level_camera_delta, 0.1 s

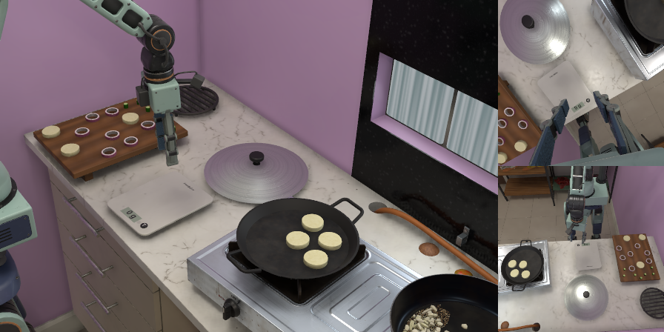R -171 889 1335, 4 100 0, 37 -2 -93, 59. Base. Camera 1101, 1 57 82, 100 -2 0

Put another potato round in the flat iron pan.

R457500534500482501500 B500500500
